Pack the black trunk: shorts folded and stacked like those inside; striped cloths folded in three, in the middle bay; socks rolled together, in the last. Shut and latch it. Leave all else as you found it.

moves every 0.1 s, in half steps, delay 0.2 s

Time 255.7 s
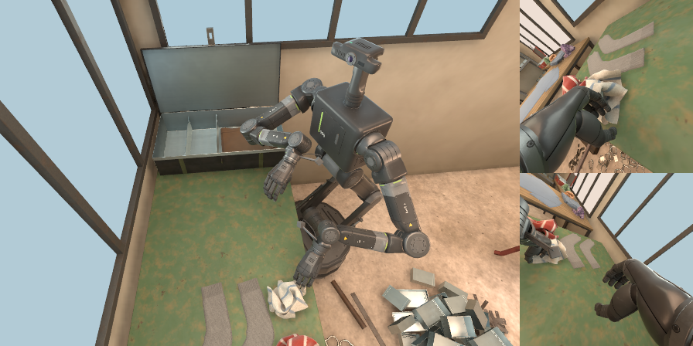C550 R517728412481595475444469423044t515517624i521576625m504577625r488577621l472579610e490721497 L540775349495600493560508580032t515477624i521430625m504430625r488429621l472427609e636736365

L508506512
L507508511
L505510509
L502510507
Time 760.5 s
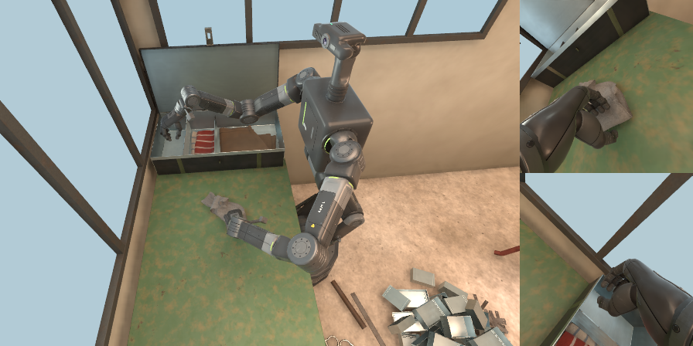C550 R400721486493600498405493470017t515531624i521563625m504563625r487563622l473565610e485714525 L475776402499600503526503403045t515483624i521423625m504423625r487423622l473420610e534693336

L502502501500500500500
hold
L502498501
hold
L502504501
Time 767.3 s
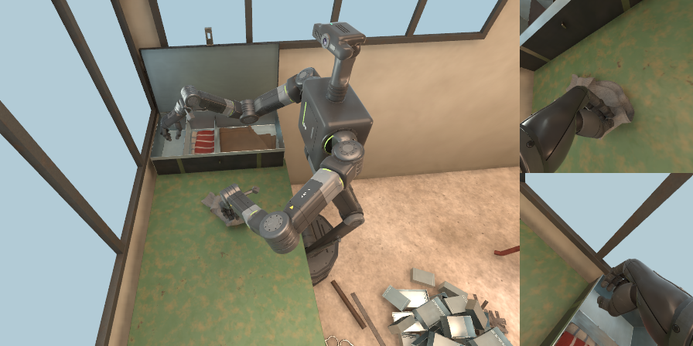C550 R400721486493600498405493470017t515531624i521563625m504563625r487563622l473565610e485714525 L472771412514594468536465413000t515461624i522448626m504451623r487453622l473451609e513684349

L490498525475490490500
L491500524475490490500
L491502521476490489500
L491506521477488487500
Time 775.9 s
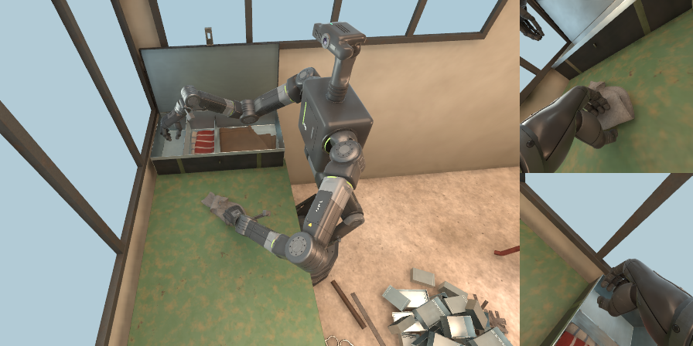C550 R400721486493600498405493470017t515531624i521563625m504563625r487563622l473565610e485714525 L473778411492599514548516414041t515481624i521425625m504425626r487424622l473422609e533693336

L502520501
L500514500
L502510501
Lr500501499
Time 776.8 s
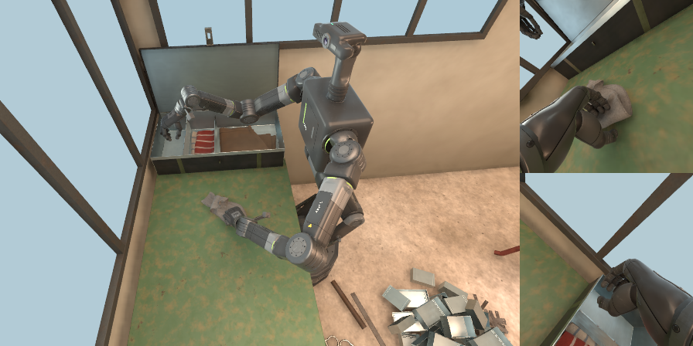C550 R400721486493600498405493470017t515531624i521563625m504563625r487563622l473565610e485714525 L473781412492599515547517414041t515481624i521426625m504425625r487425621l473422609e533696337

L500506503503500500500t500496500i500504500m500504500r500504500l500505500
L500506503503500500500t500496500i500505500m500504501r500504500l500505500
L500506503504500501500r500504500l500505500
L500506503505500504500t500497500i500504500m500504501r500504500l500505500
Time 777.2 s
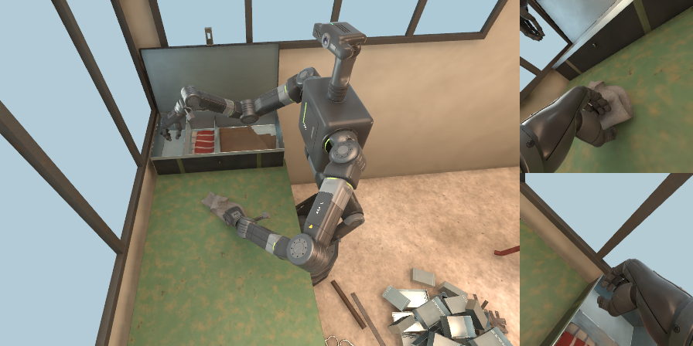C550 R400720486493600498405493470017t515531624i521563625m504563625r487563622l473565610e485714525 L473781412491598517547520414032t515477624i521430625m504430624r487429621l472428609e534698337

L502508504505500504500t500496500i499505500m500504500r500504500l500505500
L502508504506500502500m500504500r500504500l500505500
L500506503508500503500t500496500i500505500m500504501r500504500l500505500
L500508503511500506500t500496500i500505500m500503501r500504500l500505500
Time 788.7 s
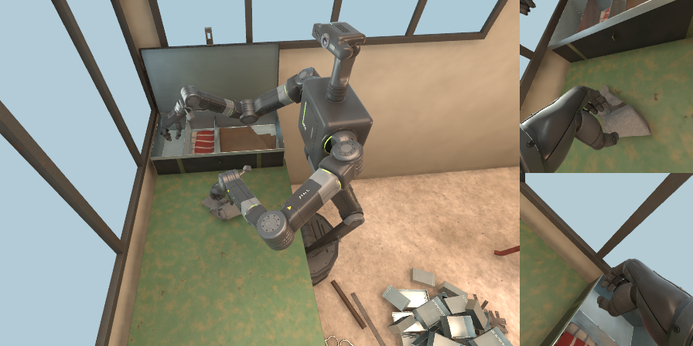C550 R400721486493600498405493470017t515531624i521563625m504563625r487563622l473565610e485714525 L462760427511599489568484429052t514487624i521420625m504420625r488419622l472417609e511690352

L524498483516502515500
hold
hold
hold
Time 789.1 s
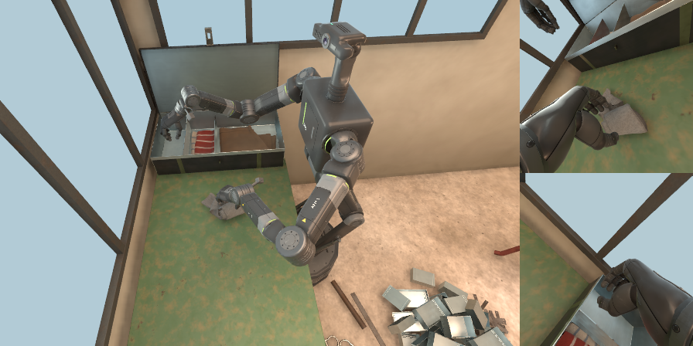C550 R400720486493600498405493470017t515531624i521563625m504563625r487563622l473565610e485714525 L467760423497600503568504427052t514487624i521420625m504420625r488419622l472417609e525692341

hold
hold
L504506495502502501500t501496500i500503500m500503500r500503500l500503500
L503516492505504504500t501495500i500502500m500501500r500504500l500504500
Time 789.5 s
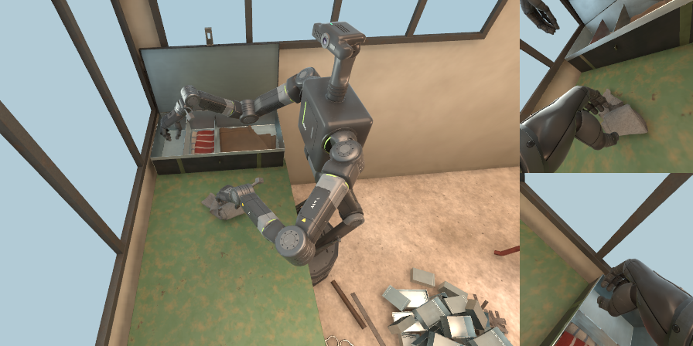C550 R400721486493600498405493470017t515531624i521563625m504563625r487563622l473565610e485714525 L467760423497600503568504427052t514487624i521420625m504420625r488419622l472417609e525692340

L504530488509506507500t501486498i500507499m500504499
L506538487513506510500t500499500i500501500m500501500
L507544488511506512500t500492499i500505500m500504500
L505542491511506512500t499505501i500499501m500501500
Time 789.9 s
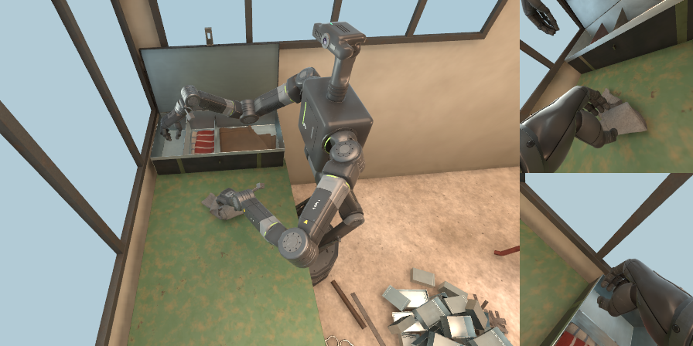C550 R400721486493600498405493470017t515531624i521563625m504563625r487563622l473565610e485714525 L467764422494600507565509425039t516477624i521425625m504423625r488423622l472421609e527693340

L504542498
L503542500503502502500m500499500
L502536504
L502524501
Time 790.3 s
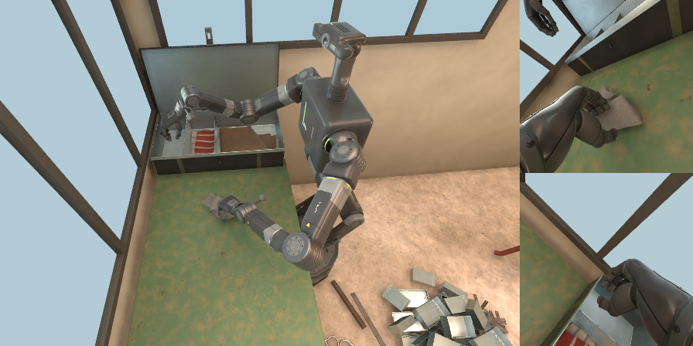C550 R400721486493600498405493470017t515531624i521563625m504563625r487563622l473565610e485714525 L468773420489598514562518424042t515481624i521424626m504424625r488423622l472421609e531697339

L502512501
hold
hold
hold
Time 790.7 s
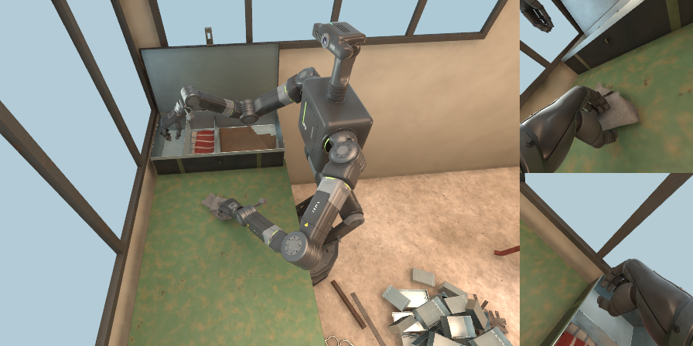C550 R400721486493600498405493470017t515531624i521563625m504563625r487563622l473565610e485714525 L468778421489598514562518424043t514482624i521424626m504424625r488423622l472421609e531700340

hold
hold
L500498503
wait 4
L503508502
L503516502
L502520501
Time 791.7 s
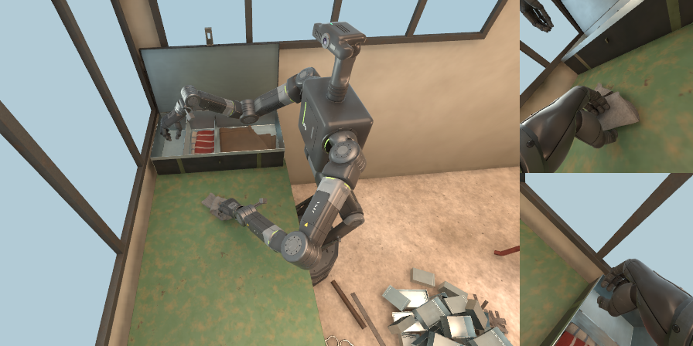C550 R400721486493600498405493470017t515531624i521563625m504563625r487563622l473565610e485714525 L468778421489598514562518424043t514482624i521424626m504424625r488423622l472421609e530700341

L501516498
L503512500
Lr500500499
Li501499500m500499501
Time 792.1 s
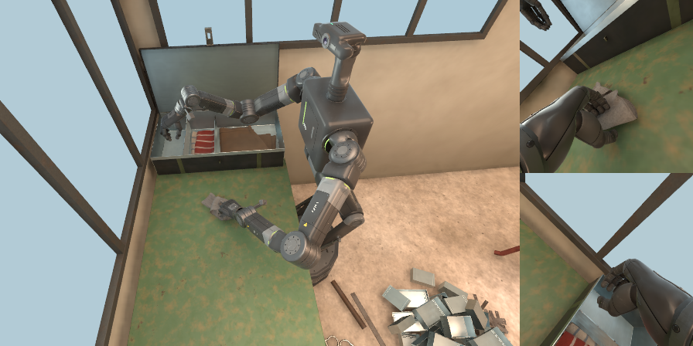C550 R400720486493600498405493470017t515531624i521563625m504563625r487563622l473565610e485714525 L467781421488598515562519424043t514482624i521424625m504424625r488423622l472421609e530701342

hold
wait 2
L504508501498500499500t501495500i500504500m500504501r500504501l500505500
L503508502500500500500
L500508503502500501500t500495500i500504500m500504500r500504500l500505500
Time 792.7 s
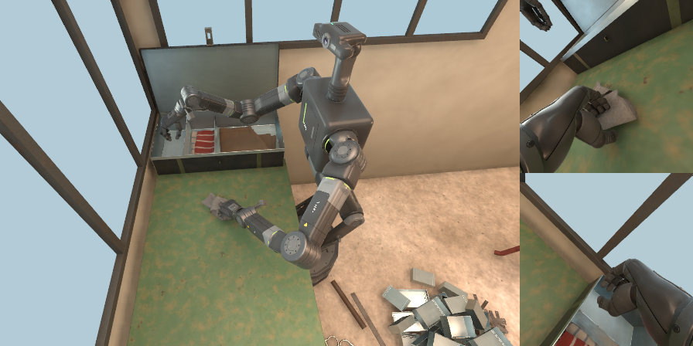C550 R400721486493600498405493470017t515531624i521563625m504563625r487563622l473565610e485714525 L467781421488598515562520424043t514482625i521424625m504425625r488423621l472421609e530702342

L500510503502500501500t500496500i500504500m500505500r500505500l500505500
L503510502503500502500t500496500i500504501r500505500l500505500
L503508502503500502500t500496500i500504501m500504501r500505500l501505500
L502510501505500504500t500495500i500504500m500503501r500505500l501505500
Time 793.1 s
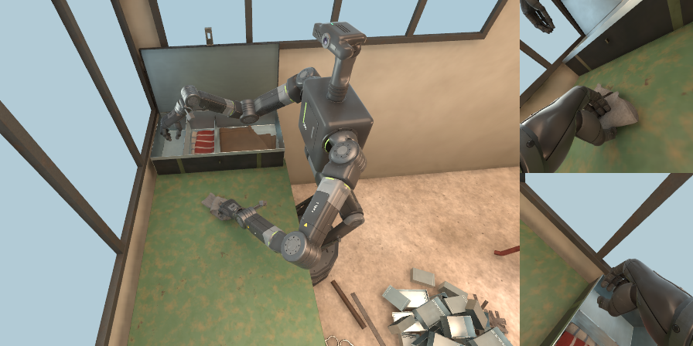C550 R400720486493600498405493470017t515531624i521563625m504563625r487563622l473565610e485714525 L466781422485597518561523424031t515476625i521430625m504431624r488429622l472429609e530702342

L500510503505500504500t500495500i500506500m500504501r500505500l500505500
L500510503506500505500t500495500i500506500m500504501r500505500l500505500
L502510501508500506500t500495500i500505500m500504501r500506500l500505500
L502512501509500507500t500495500i500506500m500504501r500506500l500505500
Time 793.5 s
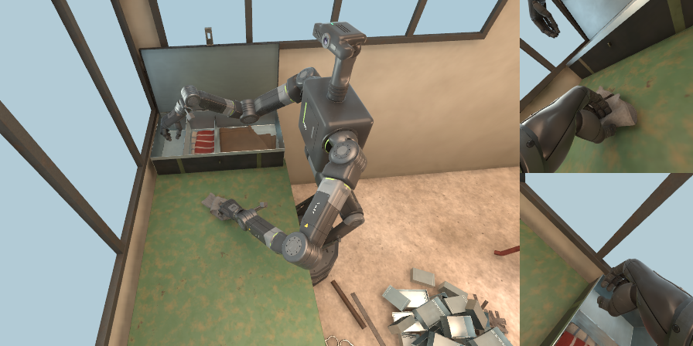C550 R400720486493600498405493470017t515531624i521563625m504563625r487563622l473565610e485714525 L466781423482596522560529425020t515470625i521436626m504436625r488435622l472435609e531703342

L502512501511500509500t499494500i500506500m500505501r500506500l500505500
L504512501514500511500t499493499i500506499m500505500r500506499l500505500
L504512501516500512500t499492499i500507499m500505500r500506499l500505500
L503512500513500510500t500496499i500507500m500501500r500506500l500505500
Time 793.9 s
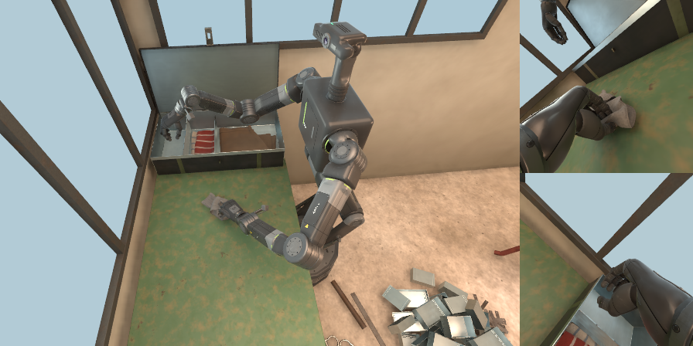C550 R400720486493600498405493470017t515531624i521563625m504563625r487563622l473565610e485714525 L465781424475592531558539428011t515467625i521442626m504441626r488442622l472441609e532704342

Lt500488497i500506498m500503499r500505500
L503512500503500500500t502473490i499514494m500508497r500506499l500503500
Lt504460480i498521489m500511495
L503510500498500499500t505460478i498523489m501512495
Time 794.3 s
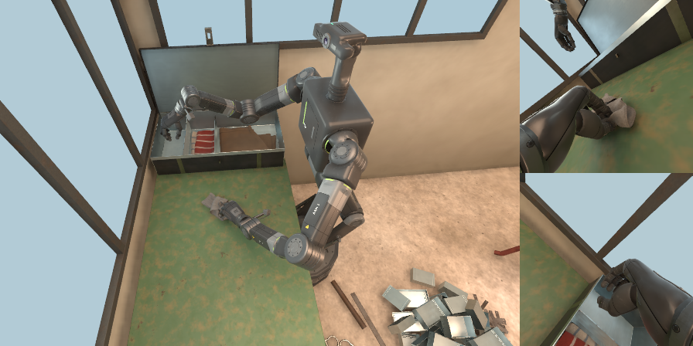C550 R400720486493600498405493470017t515531624i521563625m504563625r487563622l473565610e485714525 L465781424469587538555549432006t516465625i521444627m504443625r487446623l472447609e533706342

Lr502507497
L504510501
hold
hold
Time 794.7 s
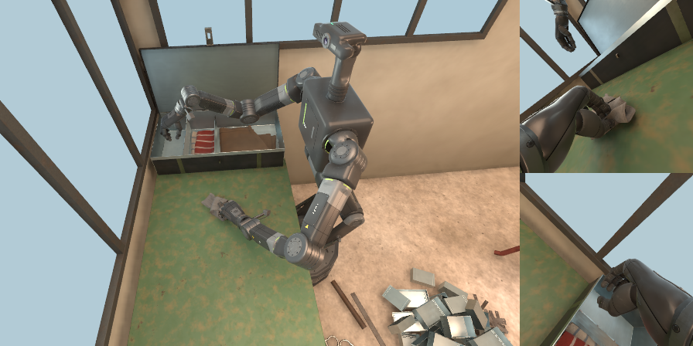C550 R400720486493600498405493470017t515531624i521563625m504563625r487563622l473565610e485714525 L465781424469587538554549432003t517461624i522443626m505444625r488450622l472448609e533705342

hold
L508506496495498496500
L515502491493498492500
L522498485490496490500
L525492482489494488500
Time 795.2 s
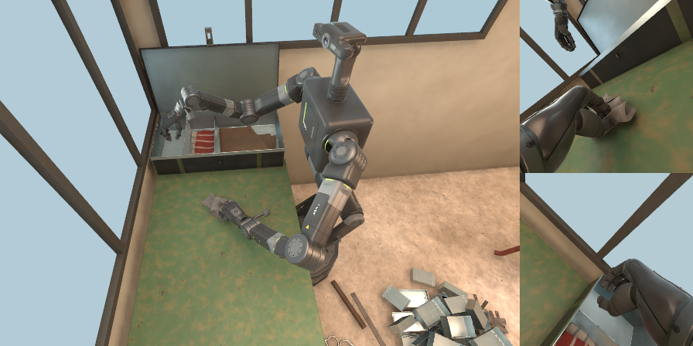C550 R400721486493600498405493470017t515531624i521563625m504563625r487563622l473565610e485714525 L465781424470588537555548432002t517461624i522443626m505444625r488451621l472448609e534706342

L529488480486492489500r500502499
L529482480486492489500
L532478479483494486500
L528474481481494482500
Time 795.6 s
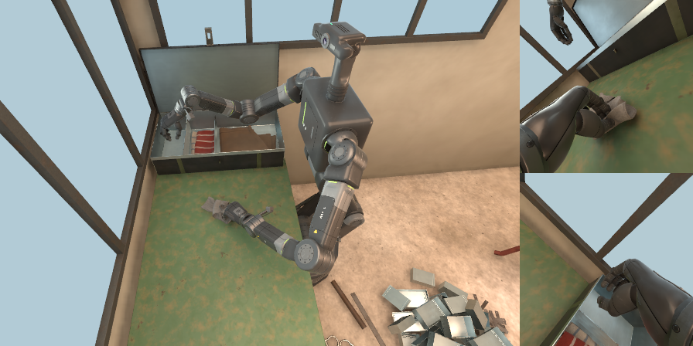C550 R400721486493600498405493470017t515531624i521563625m504563625r487563622l473565610e485714525 L470779420475592529561538431002t517461624i522443626m505445625r488453620l472448609e541707339

L521474486481494482500
L515476491481494482500
L507478498481494479500
L499478504479496478500i497524489
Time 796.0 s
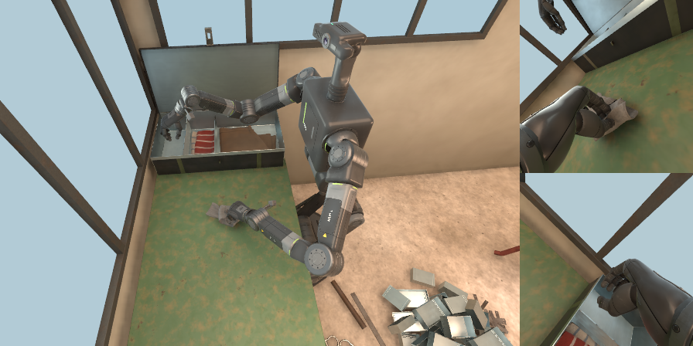C550 R400721486493600498405493470017t515531624i521563625m504563625r487563622l473565610e485714525 L475775416485598516568522430002t517461624i522443626m505445625r488454620l472448609e548708337

L495478509479496478500
L493480512479496478500
L487482513479496478500
L483484515479496478500
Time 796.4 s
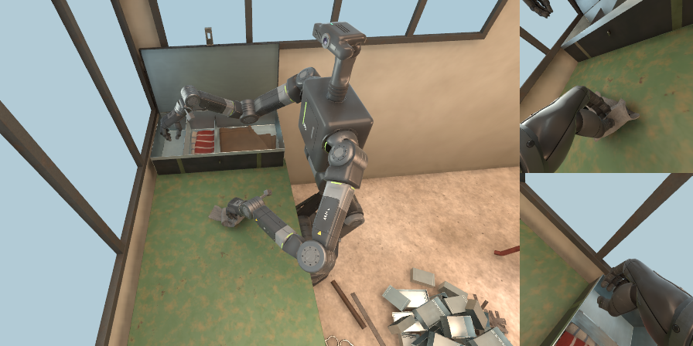C550 R400721486493600498405493470017t515531624i521563625m504563625r487563622l473565610e485714525 L476771416500600501572501431002t517461624i522443626m505445625r488454620l472448609e542707338

L483486515481498482500
L486488514487498487500
L493492509492498494500
hold
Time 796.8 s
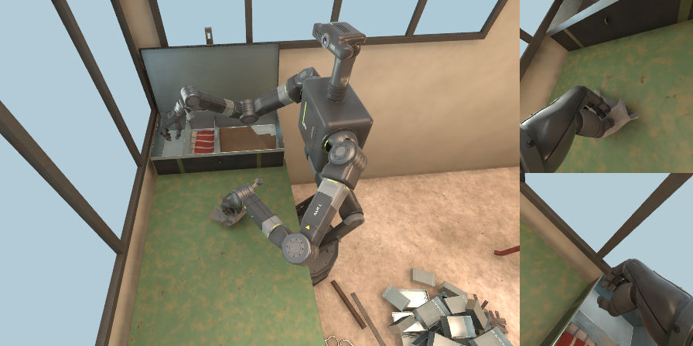C550 R400721486493600498405493470017t515531624i521563625m504563625r487563622l473565610e485714525 L473768418514598488573482434002t517461624i522443626m505445625r488454620l472448609e531707344

hold
hold
hold
hold
L498498503497498495500
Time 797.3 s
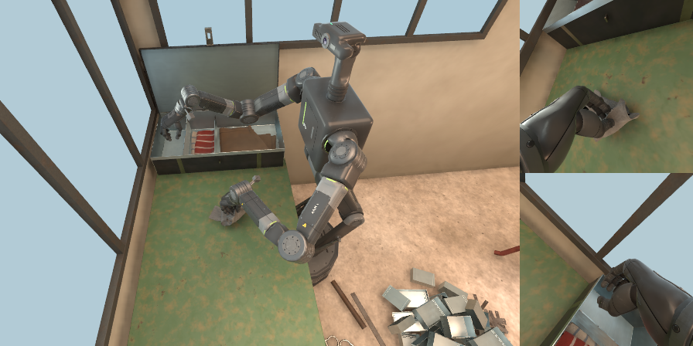C550 R400721486493600498405493470017t515531624i521563625m504563625r487563622l473565610e485714525 L472768418515598486573479435002t517461624i522443626m505445625r488454620l472448609e528707346

L492498507493496489500
L485496509488494486500
L480496509485492480500
L477496510483490479500
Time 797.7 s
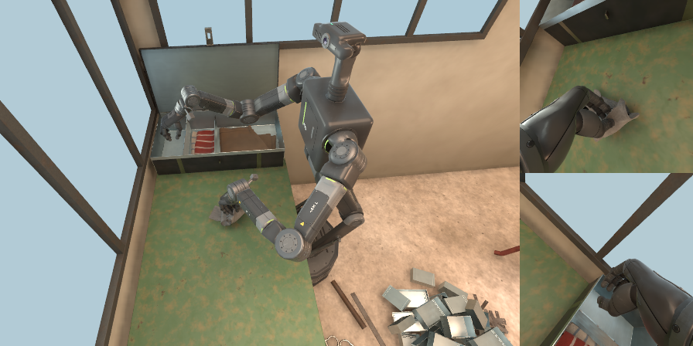C550 R400721486493600498405493470017t515531624i521563625m504563625r487563622l473565610e485714525 L471768419520597483573474437002t517461624i522443626m505445625r488454620l472448609e526707348

L478498511483490479500
L478498511483490479500
L477498510482490481500
L476500511483488479500
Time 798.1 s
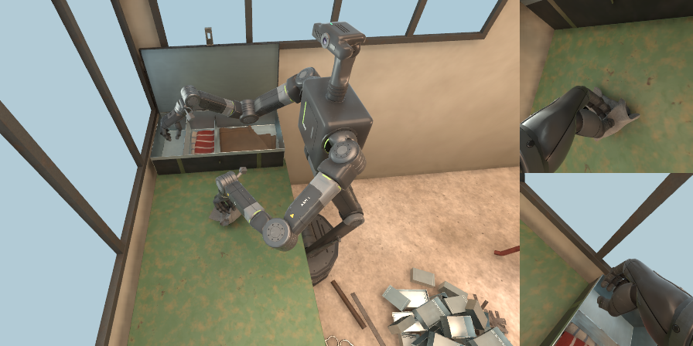C550 R400721486493600498405493470017t515531624i521563625m504563625r487563622l473565610e485714525 L467767421536590475572456445002t517460624i522443626m505445625r488454620l472448609e516706357

L474500510483488479500
L474504510485490478500
L474506510486490479500
L475512508486490479500
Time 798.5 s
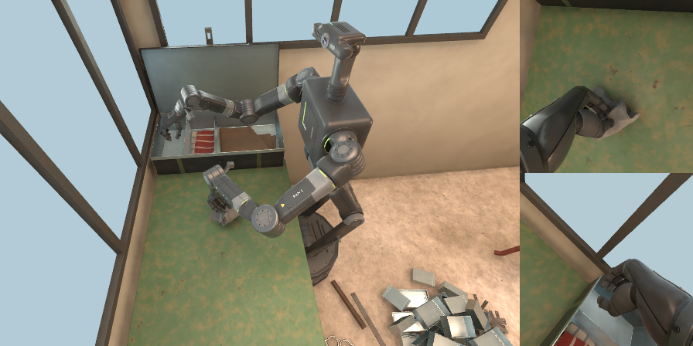C550 R400721486493600498405493470017t515531624i521563625m504563625r487563622l473565610e485714525 L462767423551580468568440457002t517460624i522443626m505445625r488454620l472448609e507705368

L474514507488488480500
L471518508489488478500
L471520508488490480500
L477516507488492483500
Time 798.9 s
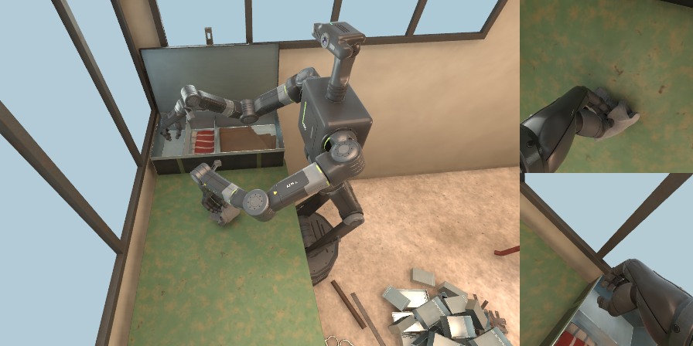C550 R400721486493600498405493470017t515531624i521563625m504563625r487563622l473565610e485714525 L457770424566568467560427468002t516460624i522443626m505445625r488454620l472448609e500703383

L483510505492494488500
hold
hold
L504500495
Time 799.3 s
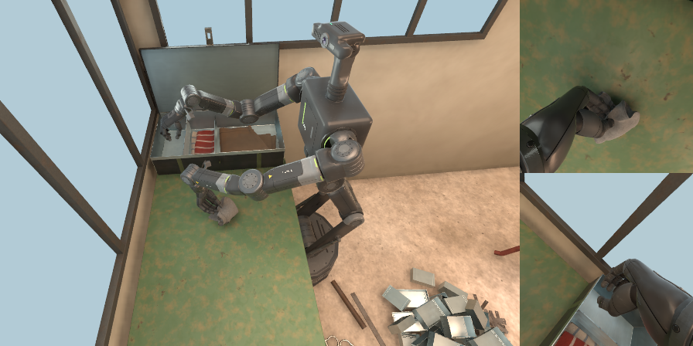C550 R400721486493600498405493470017t515531624i521563625m504563625r487563622l473565610e485714525 L452773426575557466552418476002t516460624i522443626m505445625r488454620l472448609e495701403

hold
hold
hold
hold
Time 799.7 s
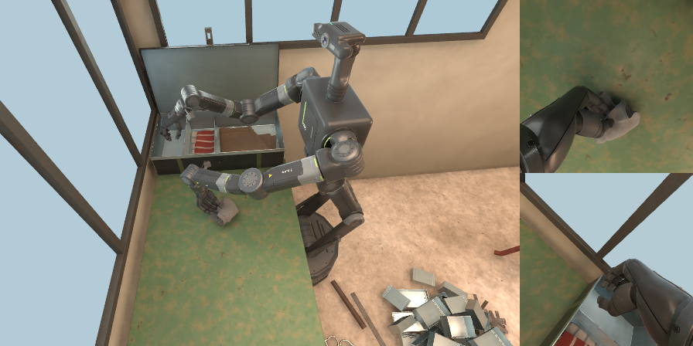C550 R400721486493600498405493470017t515531624i521563625m504563625r487563622l473565610e485714525 L452773426575558466552418476002t516460624i522443626m505445625r488454620l472448609e495701404

hold
hold
L504496495t504464480
Lt502474487i498516493m499505497r499495501l500496500
L504498498t500495497i499502498m499496499r499488502l499491500
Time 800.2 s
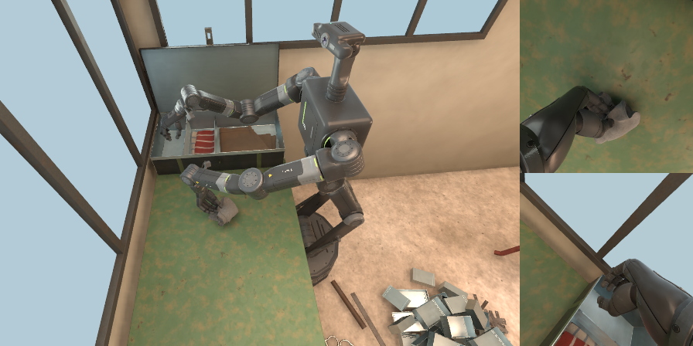C550 R400721486493600498405493470017t515531624i521563625m504563625r487563622l473565610e485714525 L452773426574558466552418476002t516460624i522443626m505445625r488454620l472448609e495701404

Lt499510500i499492499m500490500r499484502l500484500
Lt499513501i500491499m500490500r500489500l501488500
Lt499514501i500491499m500492500r500490500l501492500
Lt500506500i500496500m500497500
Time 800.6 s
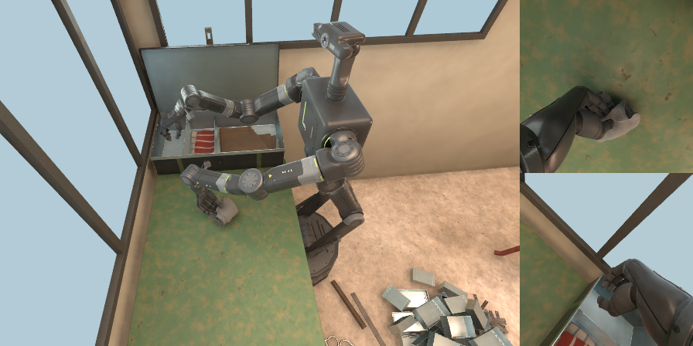C550 R400721486493600498405493470017t515531624i521563625m504563625r487563622l473565610e485714525 L453773426574558466552418476008t516462623i521440626m504440625r487443621l471439609e496701403

Lt500501500i500500501m500500501
Lm500501500
L504496498t500499500i500501500
hold
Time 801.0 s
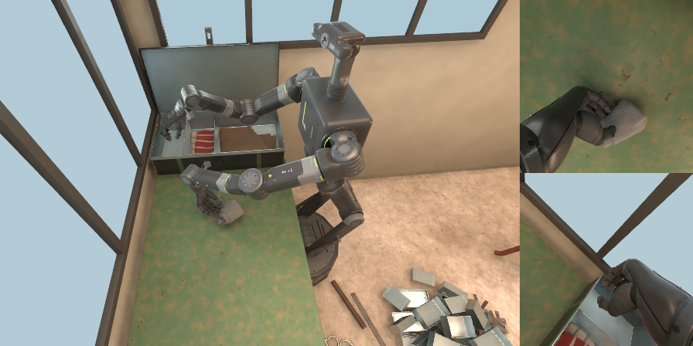C550 R400721486493600498405493470017t515531624i521563625m504563625r487563622l473565610e485714525 L453773426575557466552418476026t515474624i521432625m504433625r487433621l472431609e495701404

L501494498
L500492500
L497488500
L493484502
